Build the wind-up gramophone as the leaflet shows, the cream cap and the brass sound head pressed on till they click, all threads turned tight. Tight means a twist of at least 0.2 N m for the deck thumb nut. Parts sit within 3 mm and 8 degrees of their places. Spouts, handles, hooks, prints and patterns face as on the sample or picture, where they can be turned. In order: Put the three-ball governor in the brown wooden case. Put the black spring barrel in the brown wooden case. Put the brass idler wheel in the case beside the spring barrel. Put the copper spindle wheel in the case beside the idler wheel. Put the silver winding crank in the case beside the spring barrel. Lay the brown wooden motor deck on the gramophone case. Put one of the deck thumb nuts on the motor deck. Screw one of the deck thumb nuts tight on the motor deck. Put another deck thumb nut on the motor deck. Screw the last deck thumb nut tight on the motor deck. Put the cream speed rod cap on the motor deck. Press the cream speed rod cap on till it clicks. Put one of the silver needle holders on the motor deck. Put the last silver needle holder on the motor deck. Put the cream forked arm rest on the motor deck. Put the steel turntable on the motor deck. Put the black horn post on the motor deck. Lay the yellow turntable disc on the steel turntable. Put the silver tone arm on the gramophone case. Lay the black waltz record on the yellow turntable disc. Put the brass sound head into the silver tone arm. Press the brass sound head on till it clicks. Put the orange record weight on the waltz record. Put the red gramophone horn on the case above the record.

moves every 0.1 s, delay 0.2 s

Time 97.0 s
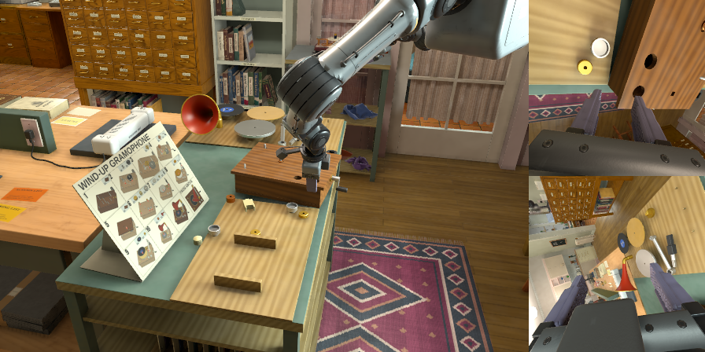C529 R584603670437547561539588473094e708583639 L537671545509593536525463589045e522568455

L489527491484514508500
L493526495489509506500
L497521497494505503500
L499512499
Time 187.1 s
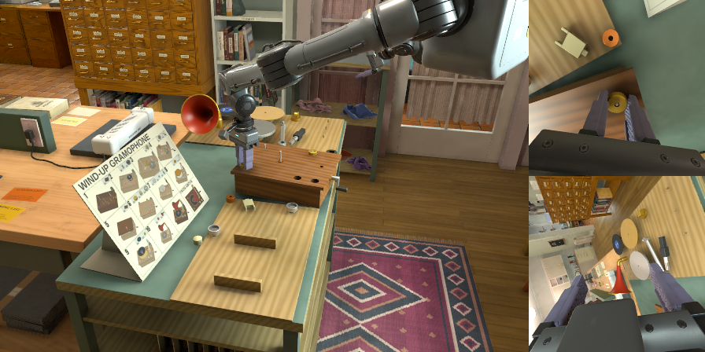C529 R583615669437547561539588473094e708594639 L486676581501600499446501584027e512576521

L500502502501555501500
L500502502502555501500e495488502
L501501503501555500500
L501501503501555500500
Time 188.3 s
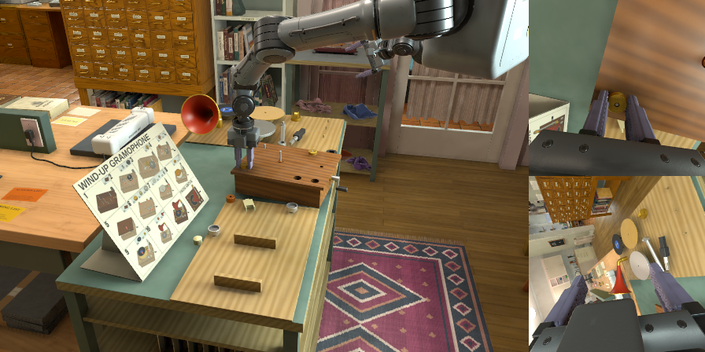C529 R583615669437547561539588473094e708594639 L485676581500600499594500466027e508562527

L501501503501547500500
L501501503501538500500
L501502502501522500500
hold
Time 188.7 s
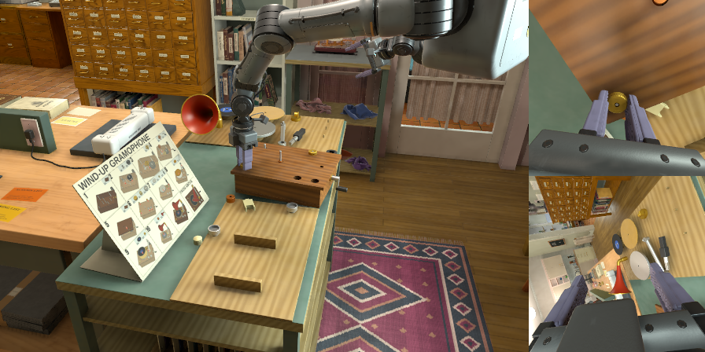C529 R583615669437547561539588473094e708594639 L485676581500600499547499412027e508557530

hold
L501502502501500500510
L501502502501500500507
hold
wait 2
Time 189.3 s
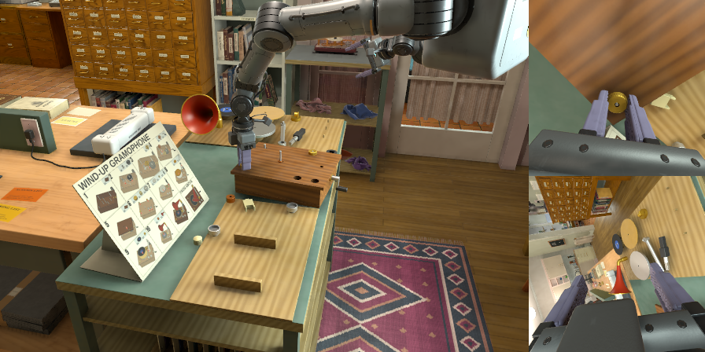C529 R583615669437547561539588473094e708594639 L485676581500600499535499406027e509555531

hold
hold
L500498500
L500498500500497500500
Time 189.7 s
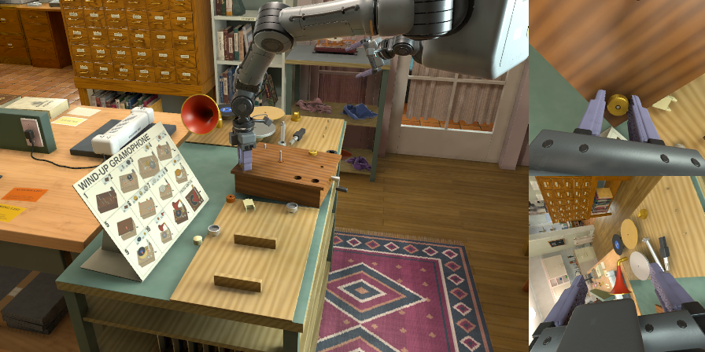C529 R584615670437547561539588473094e708594639 L486676582500600500535500406034e509556531

L500498500500485500500
L500500500500472500500
L500500500500459500500
L500500500500451500500
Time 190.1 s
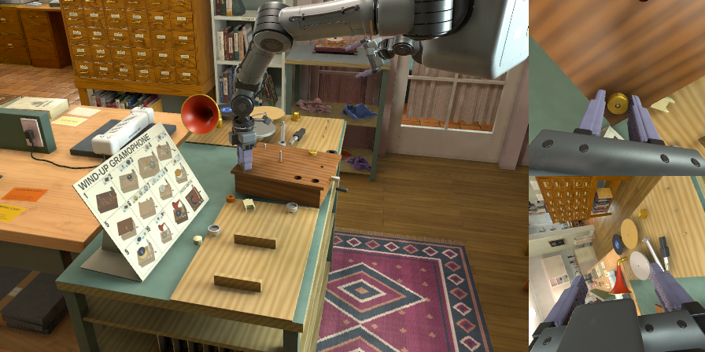C529 R584615670437547561539588473094e708594639 L486675582500600500544500410034e508556530

L500500500500448500500
L500500500500448500500
L500500500500448500500
L500501500500447500500
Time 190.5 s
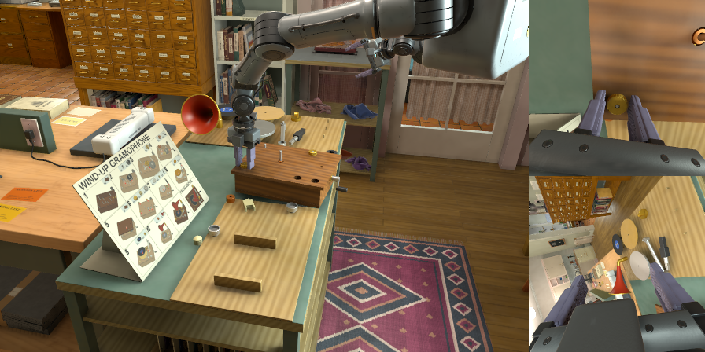C529 R584615670437547561539588473094e708594639 L486675582500600500591500459034e508561527

L500501500500447500500
L500500500500448500500
L500500500500448500500
L500500500500448500500
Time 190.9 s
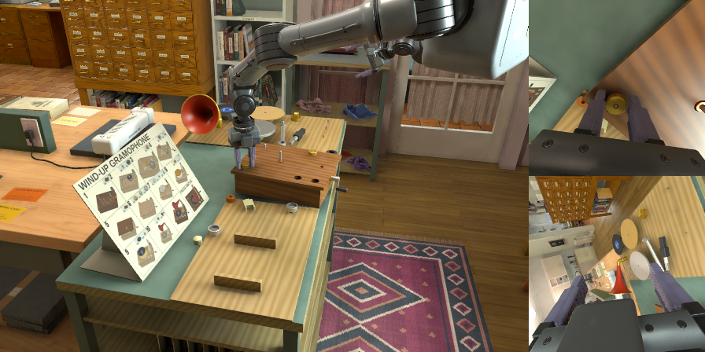C529 R584615670437547561539588473094e708594639 L486676582500600500593500537034e509566524

L500500500500447500500e501508498
L500500500499447500500
L500500500500447500500
L500500500500448500500
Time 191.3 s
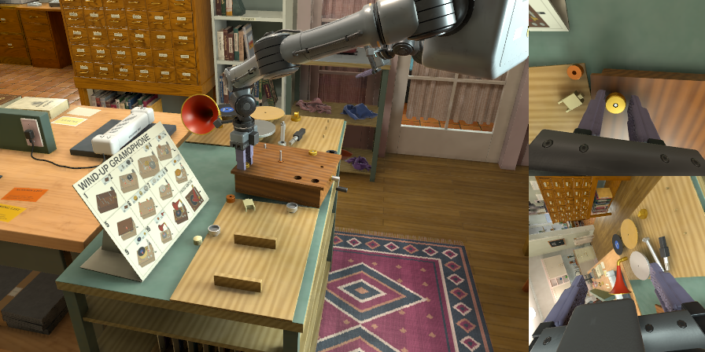C529 R584615670437547561539588473094e708594639 L486675582500600500538500592034e509570522

L500500500500448500500
L500500501500447500500
L500500500500447500500
L501501500500448500500
